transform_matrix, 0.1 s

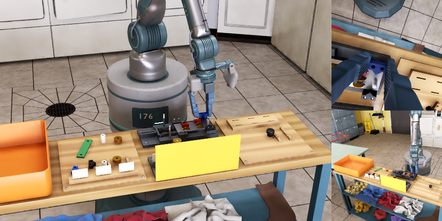R 385 188 851, -1 8 -100, -14 99 8, 31. Base. Camera 1927 -116 1725, -87 9 -48, 10 99 0
matrix: -0.991 -0.137 -0.010 0.385 -0.137 0.987 0.081 0.188 -0.002 0.081 -0.997 0.851; gripper: 0.031
base: 0.000 0.000 0.000

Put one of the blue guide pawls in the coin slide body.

matrix: -0.991 -0.137 -0.009 0.385 -0.137 0.987 0.081 0.188 -0.003 0.081 -0.997 0.847; gripper: 0.025
